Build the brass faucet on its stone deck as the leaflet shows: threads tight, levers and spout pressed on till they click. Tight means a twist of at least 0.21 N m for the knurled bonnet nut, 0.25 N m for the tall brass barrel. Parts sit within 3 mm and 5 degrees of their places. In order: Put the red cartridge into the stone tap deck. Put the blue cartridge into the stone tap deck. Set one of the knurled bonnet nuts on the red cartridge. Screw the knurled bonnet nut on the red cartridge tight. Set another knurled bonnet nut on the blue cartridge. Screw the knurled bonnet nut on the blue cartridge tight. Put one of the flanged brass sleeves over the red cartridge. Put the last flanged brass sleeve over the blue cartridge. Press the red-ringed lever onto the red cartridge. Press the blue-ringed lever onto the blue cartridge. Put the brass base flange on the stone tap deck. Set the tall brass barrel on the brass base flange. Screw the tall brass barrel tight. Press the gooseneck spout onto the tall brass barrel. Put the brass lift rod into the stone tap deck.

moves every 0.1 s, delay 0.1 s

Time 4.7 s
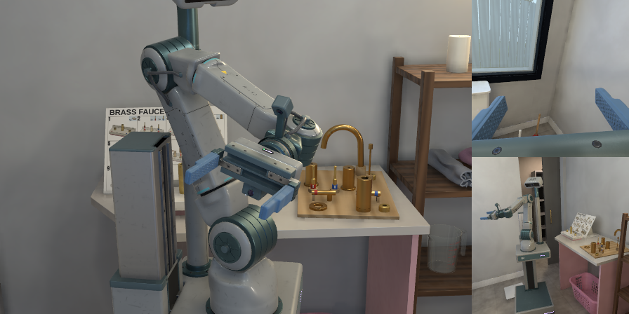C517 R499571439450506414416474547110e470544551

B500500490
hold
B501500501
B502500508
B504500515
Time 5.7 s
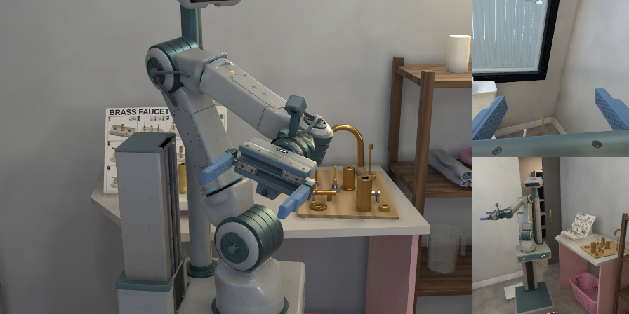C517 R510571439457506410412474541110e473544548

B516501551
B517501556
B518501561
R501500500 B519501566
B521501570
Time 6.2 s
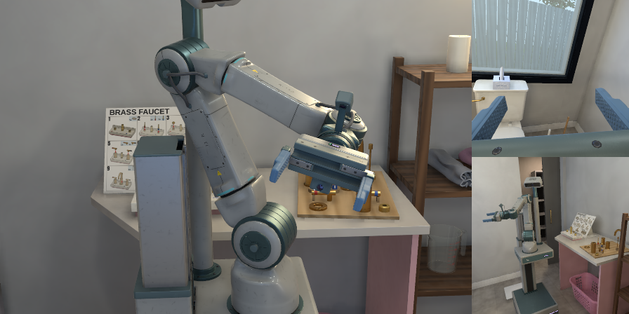C517 R538571444476506403406474522110e480544543

B523502574
B524502578
B524502580
B524502581
B525502584
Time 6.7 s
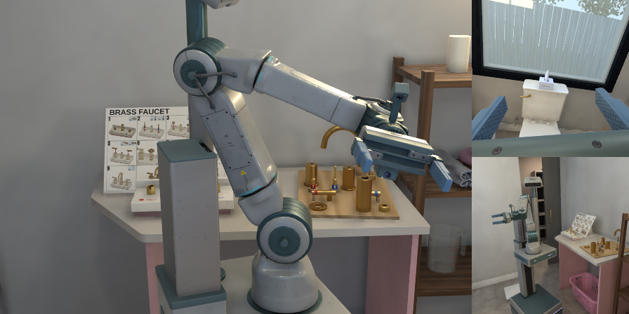C517 R574571460504506400404474495110e490544539

R500500501 B526502586
B526503587
B526503587
B526503586
B526502584
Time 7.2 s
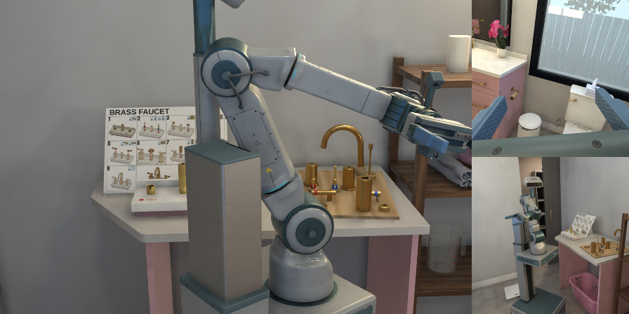C517 R606571490535506407410474464110e502544538

B526502584
B526502583
B525502583
B524502579
B523502576
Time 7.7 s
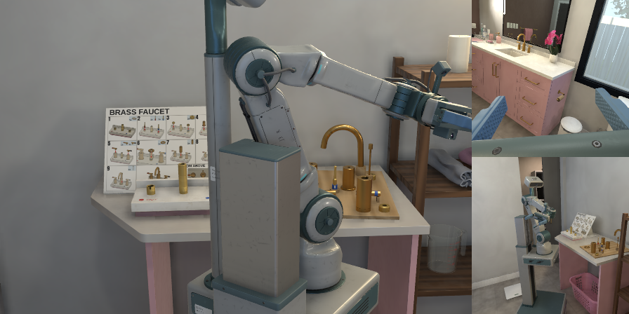C517 R628571528562506422425474439110e514544542

B522502573
B520502569
B519502565
B518502560
B517502555
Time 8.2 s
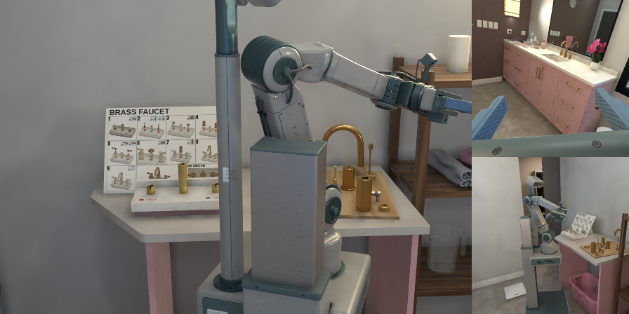C517 R636571562580506441444474421110e522544546

B515502549
R500500499 B513502543
B512501538
B510501533
B508501527
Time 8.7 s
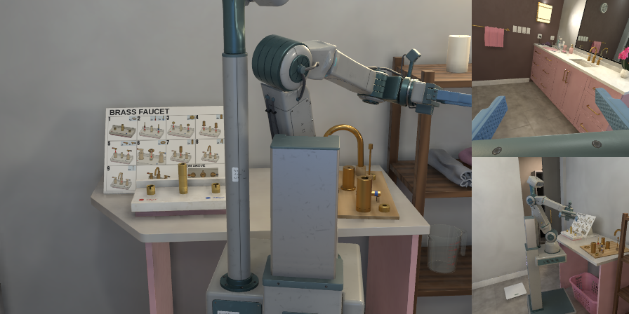C517 R636571586589506455458474413110e526544551

R500499499 B506501521
B504501515
R500500499 B502501509
hold
hold
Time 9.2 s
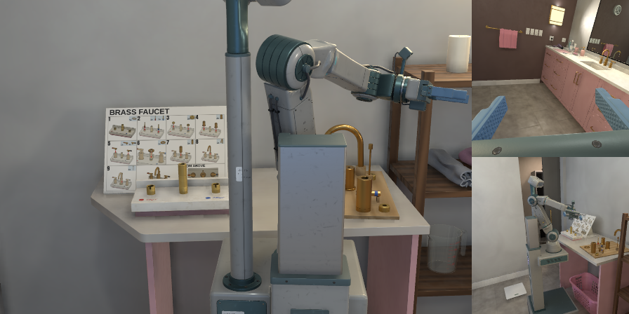C517 R635571593591506460463474411110e527544552

hold
B500500500
R500501501
R500504503502500501500
R499509507504500502500
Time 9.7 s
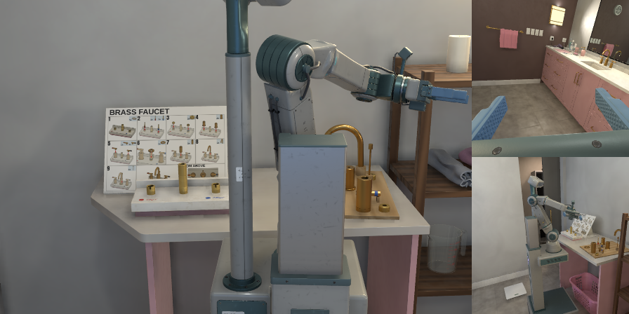C517 R635572594591507460463474411110e528544552

R498514510507500503500e501496509
R498519513509500505500e500495512
R496523516512500506500e501495514
R494528519515501506500e501495515
R492532521518502507500e501494518
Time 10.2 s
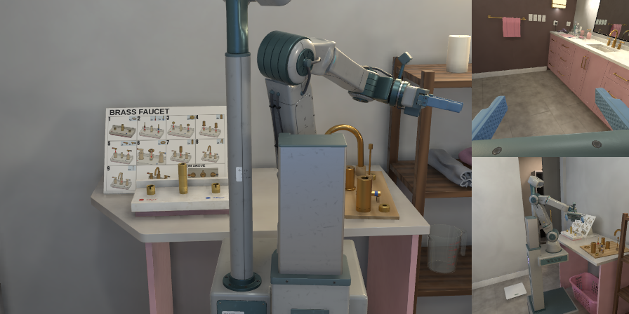C517 R634581600590520462464487407110e528541558

R490536524521504508500e502494519
R487540526524506509500e503494521
R483544529526507510500e503494522
R479547532528510511500e504493524
R475550535529513512500e507494526
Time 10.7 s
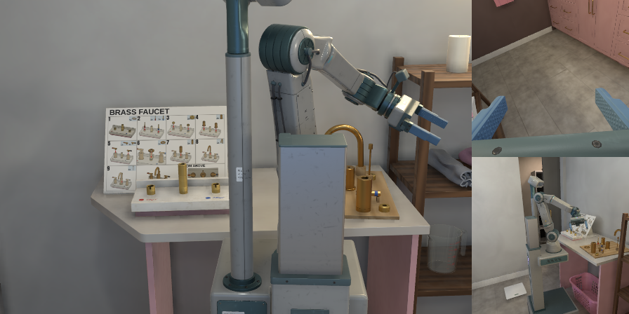C517 R626602614581549469455519413110e529538570

R472552538530516513500e509495526
R468552540532519515500e511496526
R464551542533523516500e512496526
R460549544532527517500e514497526
R457546546531531519500e517498525
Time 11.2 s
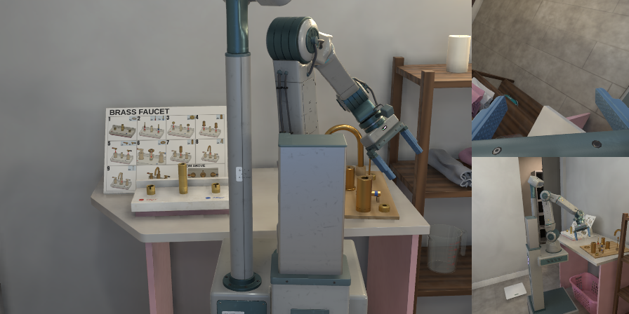C517 R609630635555582483422542454110e535535584

R455542548530535520500e519499524
R454537549528538521500e520500523
R455531549526540522500e522501521
R457525549524543523500
R460519549522545524500
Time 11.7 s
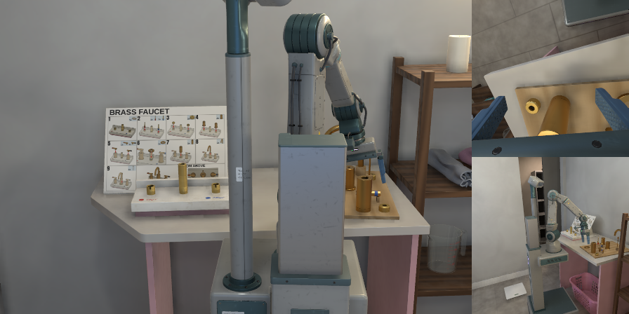C517 R585650660515599507406512533110e546535597

R463512548519546525500e525503515
R468507546516546526500e526504512
R474502543513546526500e527505510
R478499540510545527500e526506508
R483496536508544527500e526506506
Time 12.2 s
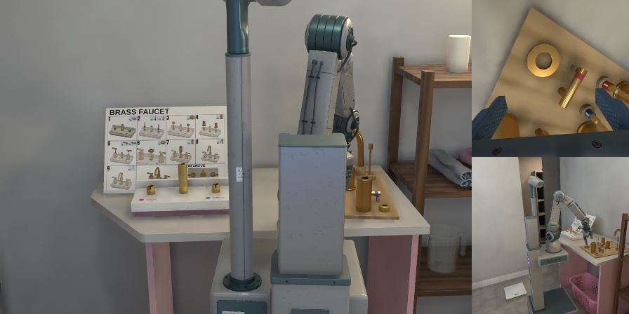C517 R567655683487593535470462588110e559538604

R488494532506542526500e525506504
R491493529504540526500e525506502
R494492525503538525500e524507501
R497492521502535523500e522506499
R499493517501531522500
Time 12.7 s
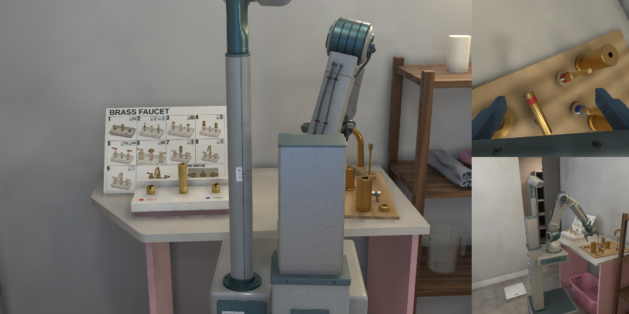C517 R561651699479581555555463575110e571541605

R501494514500528520500
R502494511499525518500
R500494508499521516500
R501496506499517514500
R502497504499513511500
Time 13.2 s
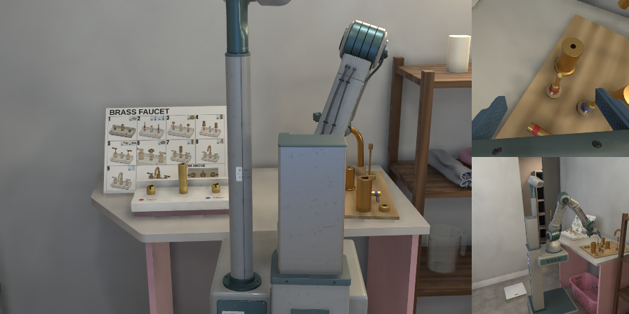C517 R561648705480575563591490540110e578543605

R501497503499510507500
R500498502500506504500
R500499501500503502500
hold
hold
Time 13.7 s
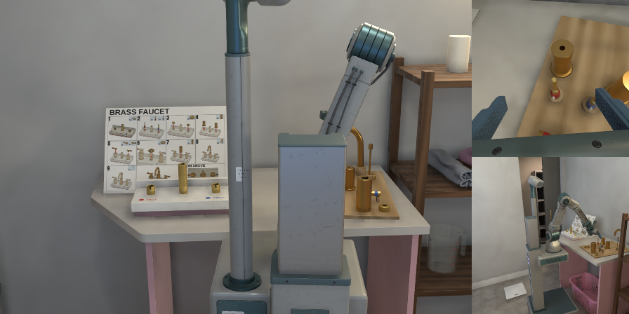C517 R562648706481574565596500527110e579543604

hold
hold
hold
R499512508500500500460e543523506
R499525517500500500460e572544517
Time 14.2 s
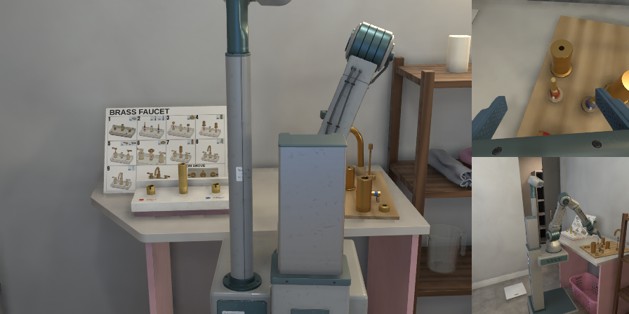C517 R561648706482574565596499528109e586547605

R501532521500501500460e566550525
R497531518500500499462e545545527
R495525513e530535522
R499518509e519525515
R499509504e510513508
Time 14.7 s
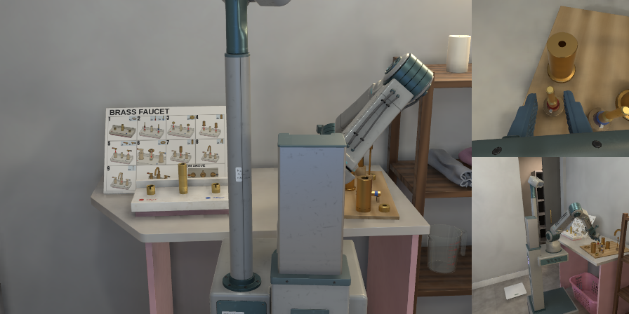C517 R560663715482574565596499527032e609568618

Re503504503
R500500500
R500500500500500500468
hold
hold
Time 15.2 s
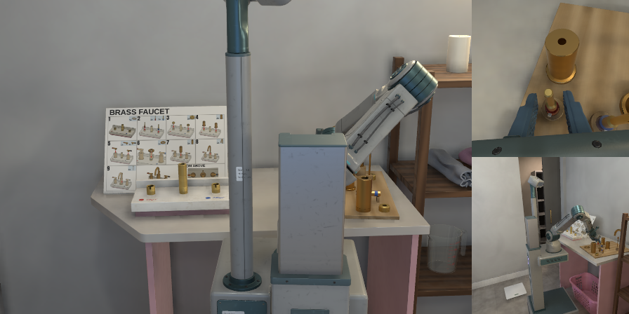C517 R560664716482574565596499527012e609569618

hold
R500500500
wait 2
R496485499
R491470498
R475464494
R462467492500499500500
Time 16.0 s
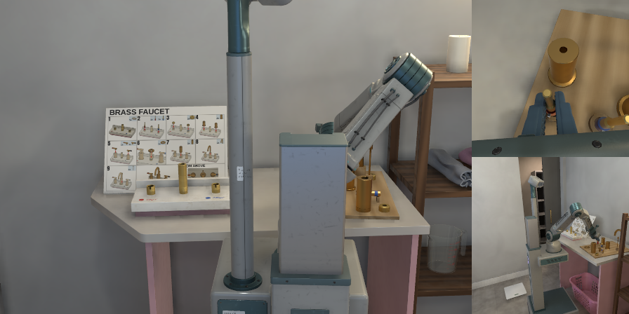C517 R557656715482574565596499527011e598557615

R454471491500498500500
R451474490
R449477490500498500500
R449480490
R448481490500498500500
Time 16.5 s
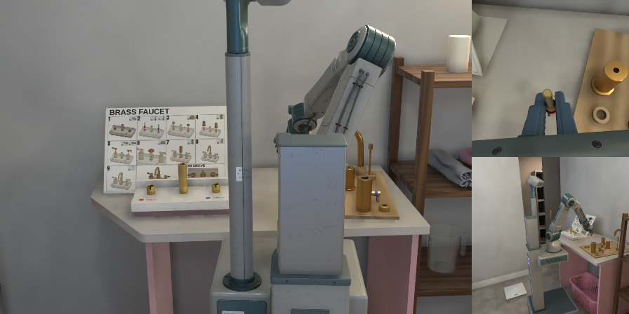C517 R532642709480574564595499530011e575543611

R448482490
R447483490500498500500
R447485490
R447486489500498500500
R447487489
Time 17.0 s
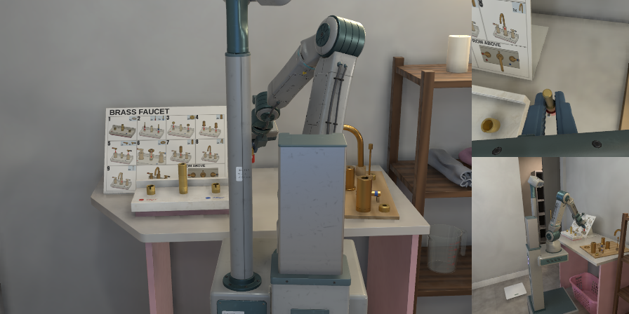C517 R504633703479574564595499532011e559539609

R446487490500498501500
R445489490
R446490489500498500500
R445491489500498500500e486507527
R445493489500498500500e486510532
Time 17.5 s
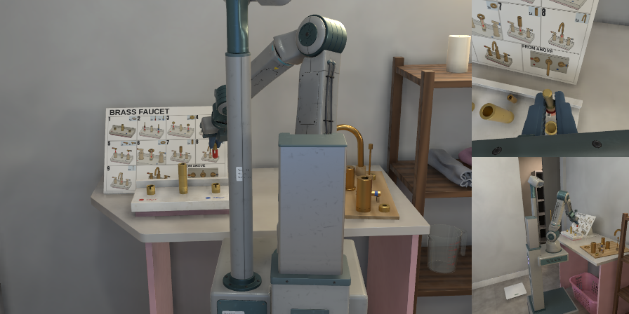C517 R475627696477574563594499535011e550540618

R445496490
R444498489500498500500
R444502488
R446508489500498501500
R449516490500498501500
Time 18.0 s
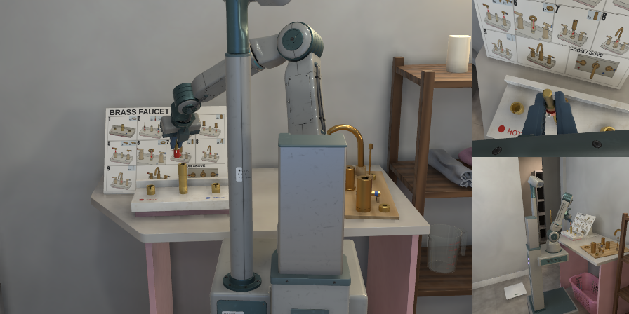C517 R445627690475574562593500537011e535547635

R461528492500498500500e468523530
R475537495e474522526
R489537497e482517519
R498531498
R501518499
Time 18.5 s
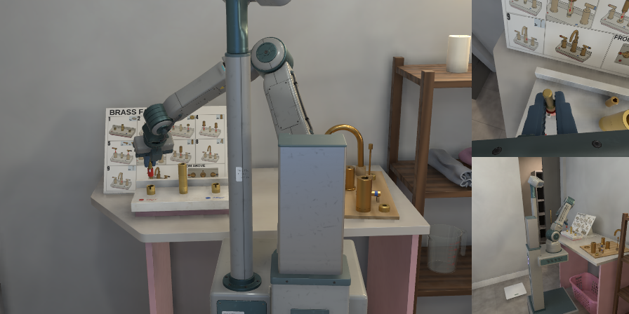C517 R430643687474574561592500539011e522557647

hold
hold
hold
hold
R499500503
R499500506
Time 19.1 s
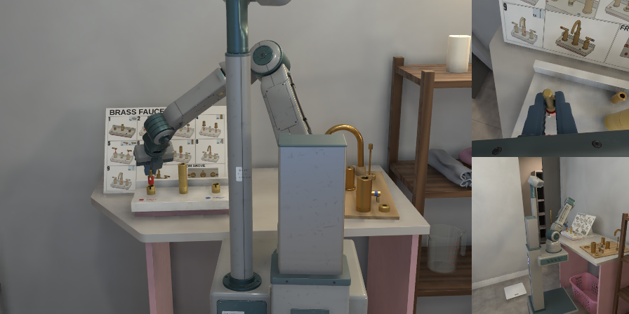C517 R430646687474574561592500539011e522558647

R498500507
R498499506501501501500
R499499504
hold
hold
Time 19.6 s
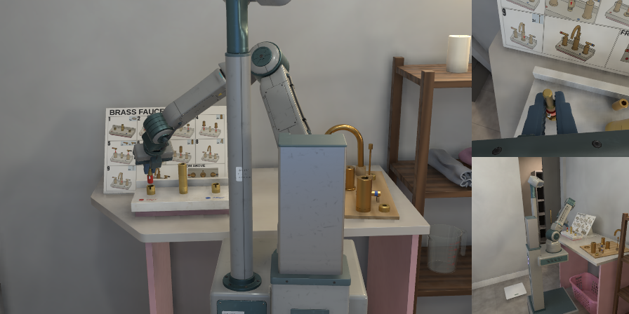C517 R430646690474574562592500538011e521559648

hold
R500500499
R500501499
R500503499499499500500
R500505499
R500505500
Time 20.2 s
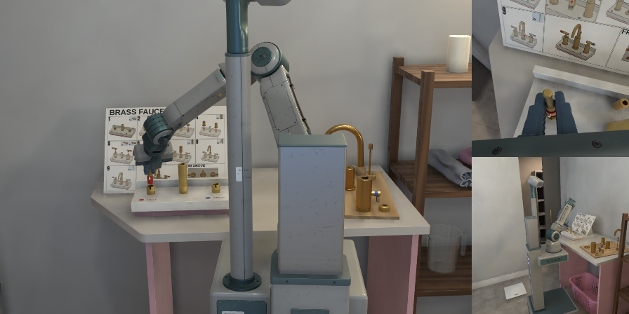C517 R430647689473574561592501539011e521559649

R500505500
R500505500
R500506500
R500506499
R500505499
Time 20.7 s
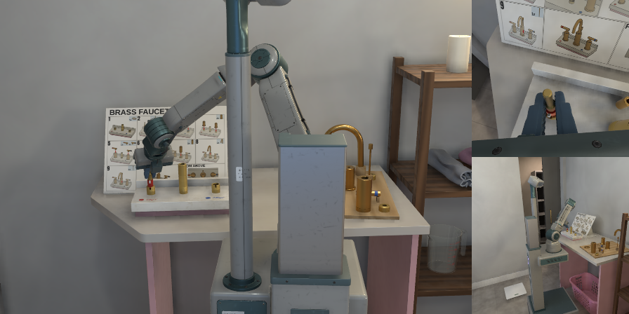C517 R430650689473574561592500539011e520561650

R500505500
R500506500
R500506500
R500505499
R500506499
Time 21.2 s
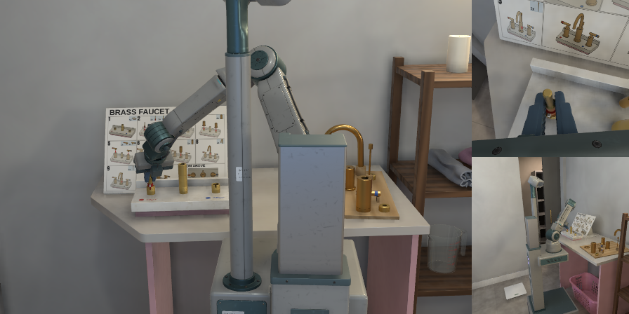C517 R429653689473574561592500539011e519562651

R500506500
R500504500
hold
hold
R500502500500500499515
R500500500
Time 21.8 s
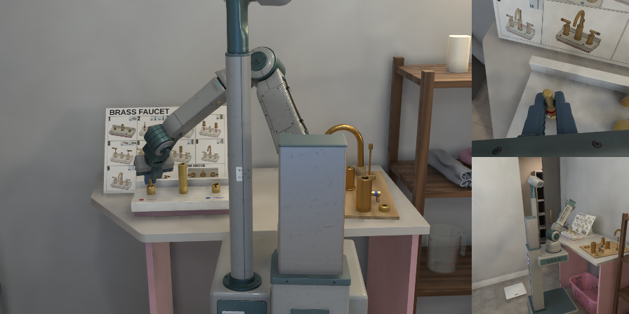C517 R429654689473574562592500539011e518563651

hold
hold
hold
hold
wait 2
R503485493
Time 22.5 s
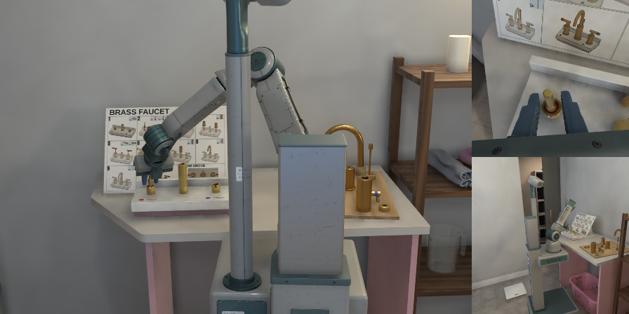C517 R429654689474574562592500539026e518563651

R506468487
R513457485500501500500e521475475
R520457488e527474472
R534465494499502500500
R546474499
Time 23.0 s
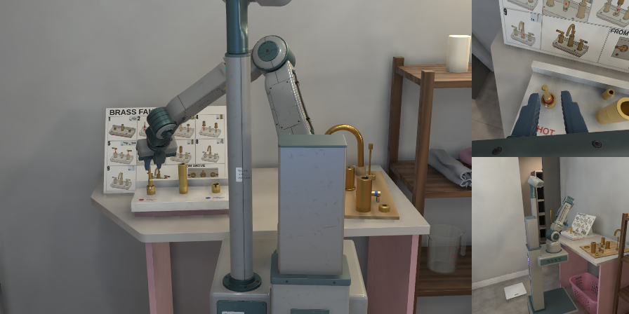C517 R436637684474574562592500538026e531550638

R554482503500502500500
R554487505500503500500e530478453
R548491504e519482454
R541494504499502500500e507485453
R536495504
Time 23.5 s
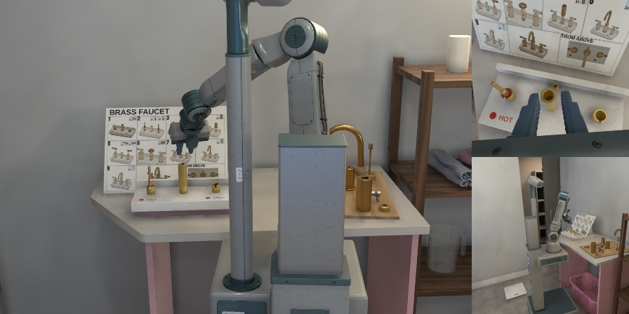C517 R463629686476574563594500535026e544538613

R529496503
R523498503500501499500
R519499503e505498490
R518499502500501500500e520501504
R520498502
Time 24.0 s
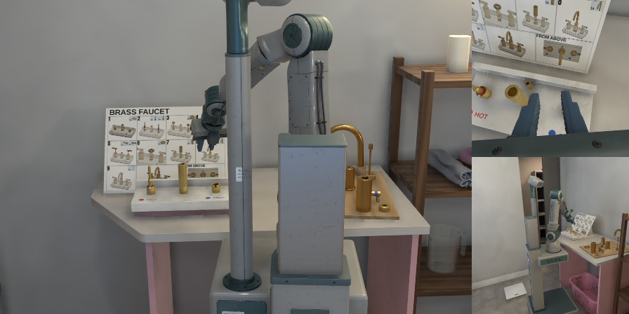C517 R476627688478575563594500534026e546536602

R521498502500501500500
R532497504
R546497505500502500500
R556497507e560516501
R556499507500502500500e556518494
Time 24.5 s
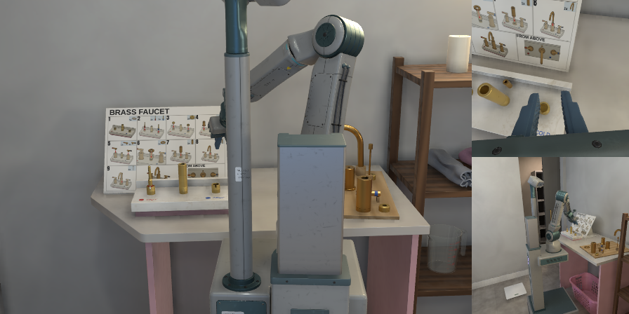C517 R494626690479574563595500531026e572541607

R555500507500502499500e551520490
R555501507499502500500e548521487
R556502507499502500500e544522485
R555503508500502500500e540523484
R555504508500502499500e537524483
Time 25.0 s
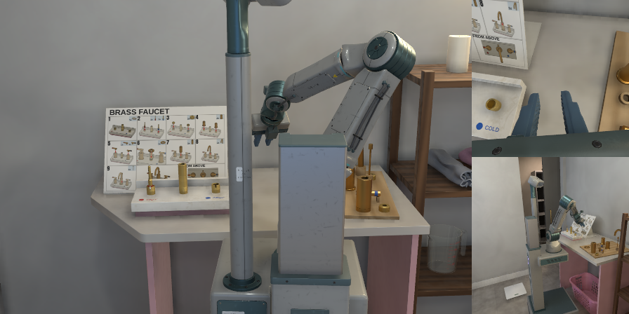C517 R524626695481575563596501528026e597553600

R555505508500502499500
R555507509500503500500
R554509509
R554511509500502500500
R553514509500502500500
